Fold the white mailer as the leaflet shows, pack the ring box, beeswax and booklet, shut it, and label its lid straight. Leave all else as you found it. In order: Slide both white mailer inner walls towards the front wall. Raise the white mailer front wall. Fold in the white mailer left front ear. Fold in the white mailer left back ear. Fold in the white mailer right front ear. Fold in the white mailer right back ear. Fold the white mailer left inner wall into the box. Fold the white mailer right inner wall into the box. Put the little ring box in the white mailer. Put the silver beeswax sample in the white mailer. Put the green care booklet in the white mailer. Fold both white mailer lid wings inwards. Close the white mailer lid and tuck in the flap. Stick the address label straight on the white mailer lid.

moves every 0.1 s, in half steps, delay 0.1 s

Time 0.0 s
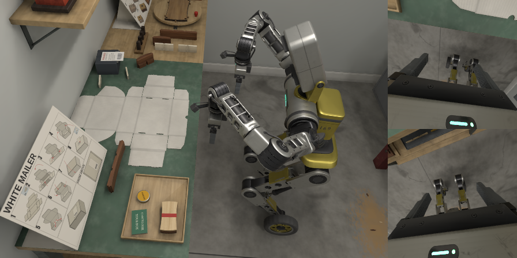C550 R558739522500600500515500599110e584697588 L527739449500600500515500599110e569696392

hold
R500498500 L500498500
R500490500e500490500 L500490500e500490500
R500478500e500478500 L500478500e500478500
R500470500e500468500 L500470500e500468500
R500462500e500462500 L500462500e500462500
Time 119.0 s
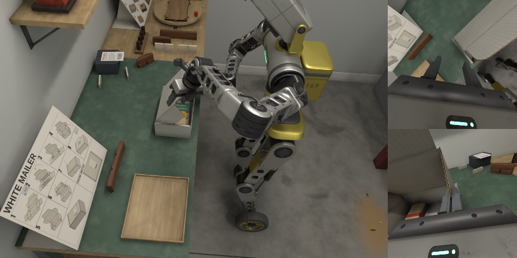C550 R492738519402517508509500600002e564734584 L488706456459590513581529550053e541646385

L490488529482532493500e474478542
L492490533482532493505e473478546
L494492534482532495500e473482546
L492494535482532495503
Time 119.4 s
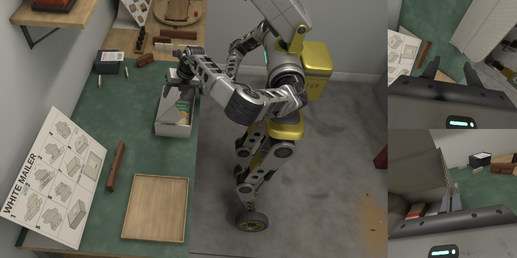C550 R492738519402517509509500600002e564734584 L486702460467594509592530524058e536642393

L494494534482532493500
L497494542484528493500
L508500566490518497500
L519508585498506496505e474486574
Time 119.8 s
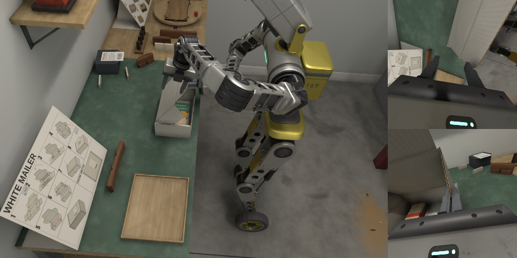C550 R492738519402517509509500600002e564734584 L484700468473596503596527497060e530639403

L524524561499500486500
L523540521498500472506
L520554499498500462500
L514558497498500460506
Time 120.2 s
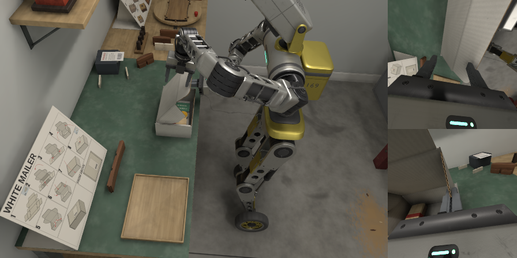C550 R492738519402516508508500600002e565734584 L489705481485599501598515491071e524640415

L504564498498498462500
L498566498498500468484
L494562498499500482500e481538517
L492554500500498500491e490522507
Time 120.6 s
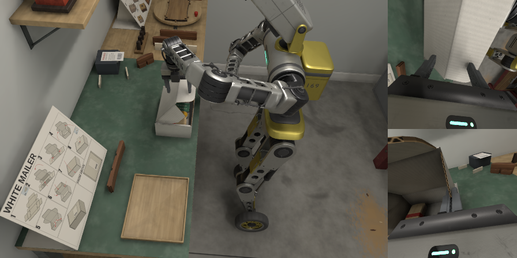C550 R493738519402517508509500600002e565734584 L491715481511599499599489492076e518651419

L490540499501498520500e502500492
L488532499502500534490
L486526499504500538500
L488522497504500538490
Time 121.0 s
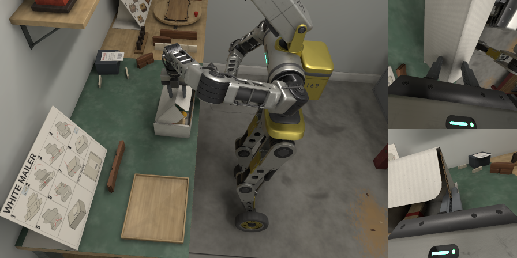C550 R492739519402517509509500600002e565734584 L489723482503600499600497491045e518651419

L486516497502498538490
L490516497502498532496
L492512498503500520500
L496508496503500510500
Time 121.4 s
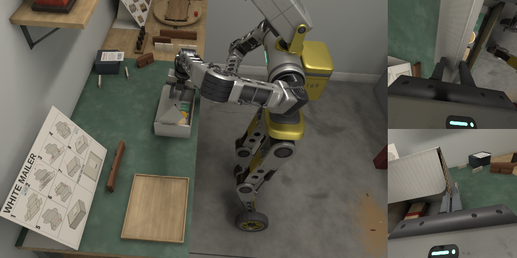C550 R492739519402517509509500600002e564734584 L487725482476597502597524492033e520647416

hold
hold
R500500504498500502518
R504498506
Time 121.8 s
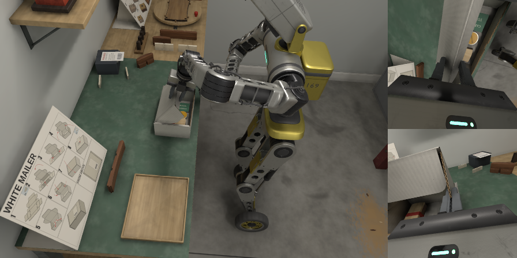C550 R492738519402518509509500600002e564734584 L487726482472596503596528492033e520647416

R532494504 L498506496
R564492498
R578488493e528510502
R574488499e526506506 L500506496498500502500
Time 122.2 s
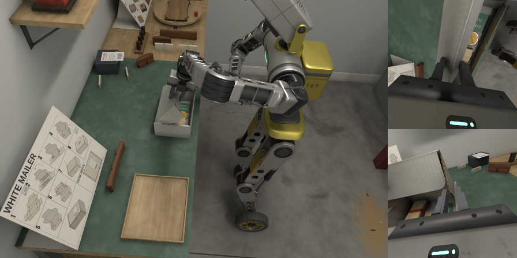C550 R499737519402517509509501600020e568735585 L486726482472596503596528492033e520647416

R552492537e533484540 L508514496499500514500e504488504
R527498575502500500500e537456578 L518522497502500526500e506484506
R505498586504498498500e531434588 L524530497502500532500
R493498579508496494500e523426579 L524534497502502534500
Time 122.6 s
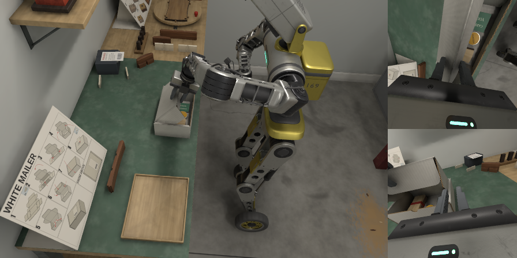C550 R511735527402517508509500600020e575731593 L488728482463593503592537492033e521645416

R470494562515494489500 L522538495504502534500
R451490549523492485500 L522540495504500532503
R442488540525490482500 L518540497504500530500
R448488535523490485500 L514536497504500528497
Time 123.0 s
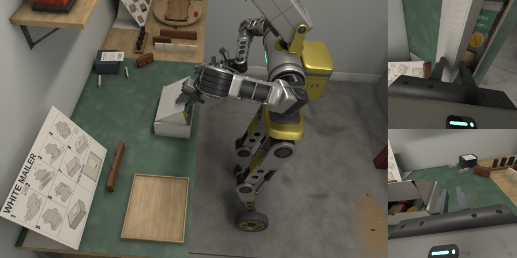C550 R505734541403524506504489599020e577717607 L493735481441580505580560492037e519647421

R467492524515494489500 L510524499503500520500
R485498511 L506512500
hold
hold
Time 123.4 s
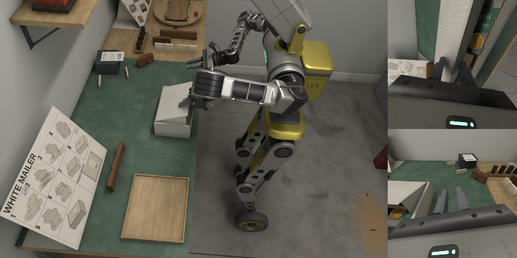C550 R498732546405531505498478597020e575709611 L495740481429570507570571493036e515654426

hold
hold
L502502498500500500496
L502502498500500500509
L500502500500500500510
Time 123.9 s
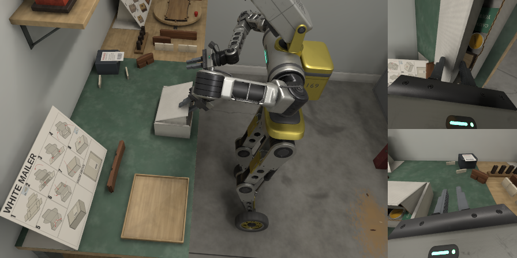C550 R498732546405531505498478597020e575709611 L495740481429570507570571493034e515654425

L498500500500500500497
L498500500500500500490
hold
hold
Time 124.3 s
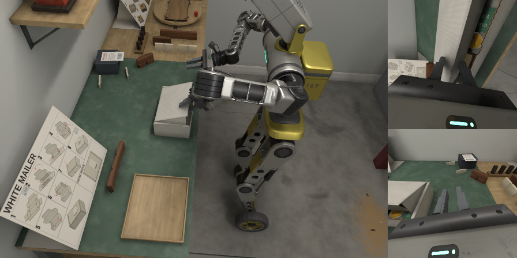C550 R498732546405531505498478597020e575709611 L495740481429571507570571493037e515654425

hold
R473496520513494491500 L502502498497500486509
R446490539525488482500 L504502496496500470520e513472481
R441484546529488480500 L504500496496500464500
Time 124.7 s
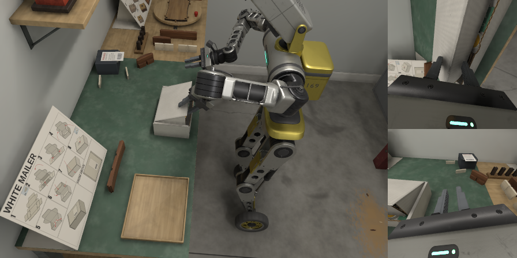C550 R494732549406534504494471596020e574708612 L496740480435576506575566492057e516653425

R450484539529488480500 L506500498496500464510
R472484528529488480500 L508500498498500464500
R493480518529488480500 L508498498498500466504
R503480514529488478500 L512504497496500464500
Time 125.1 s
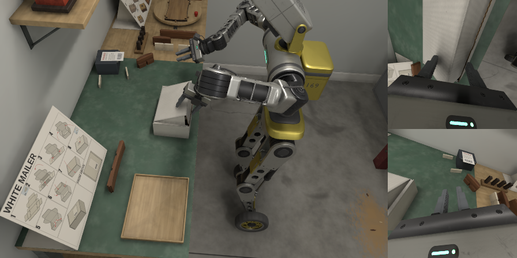C550 R485728556412547505480454586020e572698615 L497740480457590504590543491071e519648420

R503482514529488478500 L514510499496500464500
R503482514529488480500 L514516499498498464500
R503482514529488480500 L516518499498500464504
R503480514529488480500 L516522497496500464500
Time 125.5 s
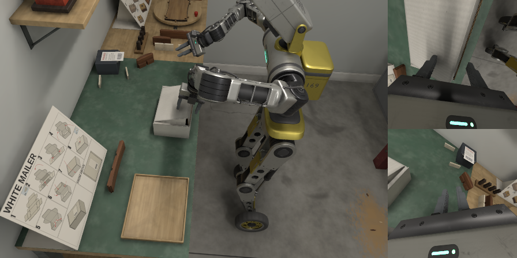C550 R486724559419558508465441572020e570693615 L500741480481598502598519491076e519649418

R503480514529488480500 L516526497496500468500e488530507
R503480514529488480500e478480495 L514528497497500480500
R503480516529488480500e478478495 L510526497
R505480516529488480500 L506516498
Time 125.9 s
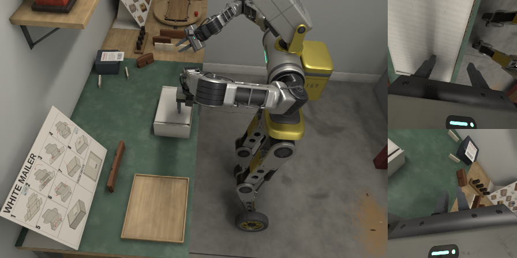C550 R487720562427566514451434557020e566689615 L502745480499600500600501490076e517654418

R505480516529488478500 L502500498500500498500
R503478516531488480500 L502460498
R503480514527488482500 L496422492502500500481
R502488508517494489500 L482424463508498500500e530468440
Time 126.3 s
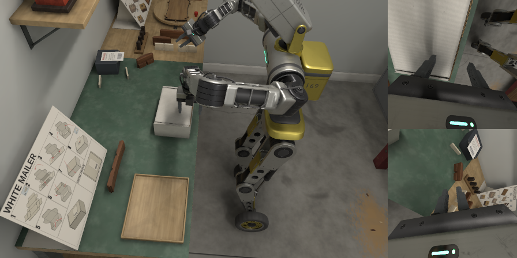C550 R488715565436573524435432534020e561686613 L503742479500600500600500490071e517654418

R500496502506498496500 L470448432514498499481e539488411
L461462414516498499500e546504399
R500500500 L461462412516498499481e550514405
L461460414516498497500e551516417
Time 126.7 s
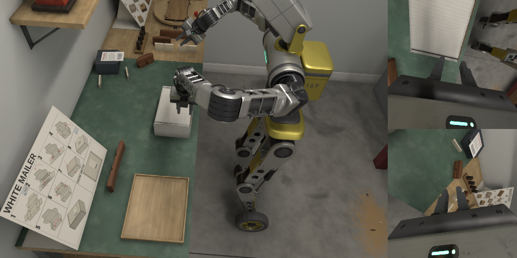C550 R488714566439574526432433530020e559684612 L497731467500600509600501491037e525651401

L461460416518498497482e550518429
L461462418516498499500e546520439
L465466424514498499500e539518454
L479478451510498499500
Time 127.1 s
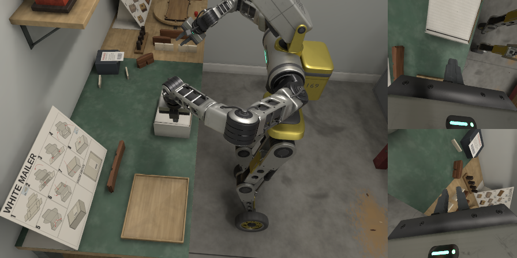C550 R488714566439574526432433530020e559684612 L488721447501597523600500493000e536655385

L491492481
L496498496
hold
L500500500
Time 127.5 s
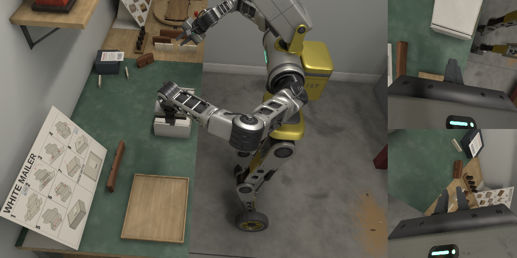C550 R488714566439574526432433530020e559685612 L486719442501596526600500494000e539656381

hold
B500500501
B500500511
B500500528
B500500545
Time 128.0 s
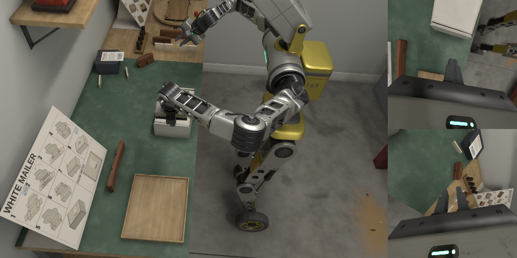C550 R486714564438574525431433529020e558685612 L487719440501597526600500496000e540656380

R498500496 L502500496 B500500552
B500500548
R500500500 L500500500 B500500535
B500500516
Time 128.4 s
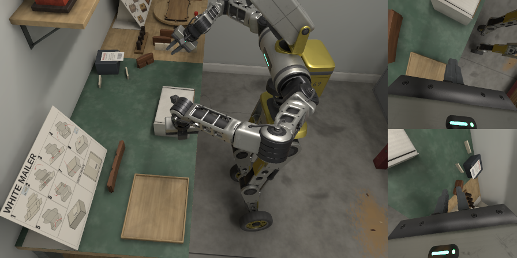C550 R477714546435574516428433518020e541685604 L495719423497597526599500510000e556656373

R502500504 L498500504
hold
hold
hold
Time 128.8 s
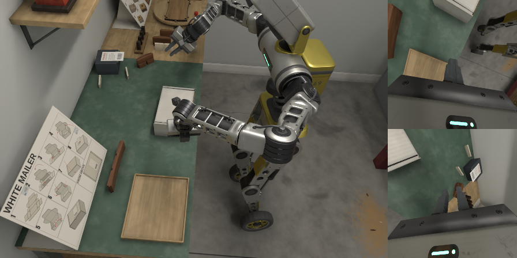C550 R476714545435574515428433518020e538685603 L496719422497597526599500512000e559656372

hold
hold
R465500526500494504500
R431498552501490508500
R416498567501488508500
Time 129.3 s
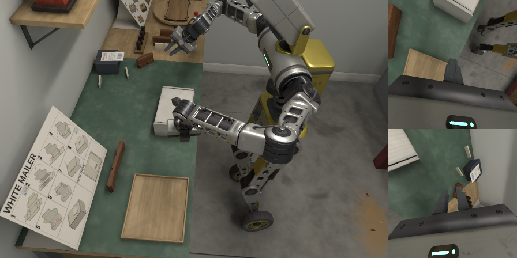C550 R474714546434574514428432516020e539684604 L496719422497597526599500512000e559656372

R416498565501488510500
R416498565501488510500
R416500565501488510500
R420512565501486510500
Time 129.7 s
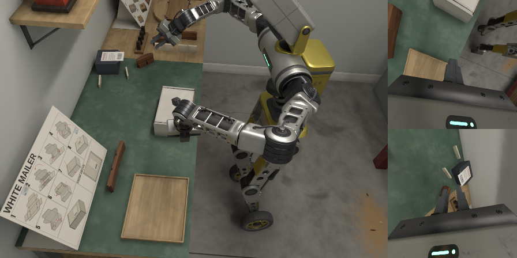C550 R456714560428569508431428510020e545684608 L496719422497597526599500512000e559656372

R428526564501486510500
R434542563503486510500
R437552559503488510500
R441556557501488510500
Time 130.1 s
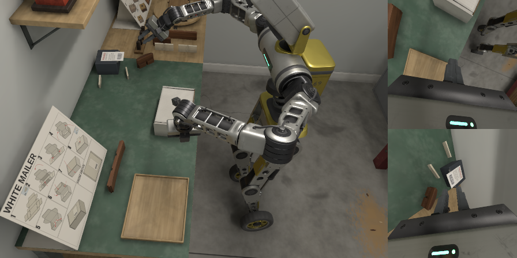C550 R442717572424565502435424504020e545686608 L496719422497597526599500512000e559656372

R446552552501488510500
R466534536501492508500
R484516516
hold
